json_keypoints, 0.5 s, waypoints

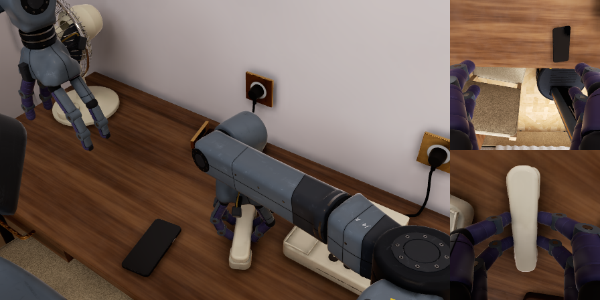R 609 131 39, 0 0 -100, -47 88 0, 34, tips 22 -27 175, 22 26 175, -22 26 175, -22 -27 175. L 450 450 306, 0 0 -100, 0 -100 0, 151, tips 22 88 176, 22 -88 176, -22 -88 176, -22 88 176. Camera 28 -284 874, 60 47 -65, 59 -81 -4
{"right": {"points": [609.0, 130.8, 159.3, 621.6, 107.2, 39.2, 596.1, 155.1, 39.4], "thumb": [22.1, -27.3, 175.3], "index": [22.1, 26.2, 175.0], "middle": [-22.1, 26.5, 175.0], "ring": [-22.1, -26.9, 175.2]}, "left": {"points": [450.5, 450.4, 425.6, 450.5, 364.8, 305.6, 450.3, 536.1, 305.6], "thumb": [22.1, 87.6, 175.9], "index": [22.1, -87.7, 175.8], "middle": [-22.1, -87.7, 175.8], "ring": [-22.1, 87.7, 175.8]}}

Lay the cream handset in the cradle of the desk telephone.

{"right": {"points": [636.8, 96.7, 215.7, 643.8, 78.6, 95.6, 630.1, 115.5, 95.7], "thumb": [22.1, -13.7, 170.6], "index": [22.1, 6.8, 168.4], "middle": [-22.1, 6.5, 168.0], "ring": [-22.1, -6.0, 168.2]}, "left": {"points": [450.2, 450.1, 425.9, 450.2, 364.4, 305.9, 450.0, 535.7, 305.9]}}
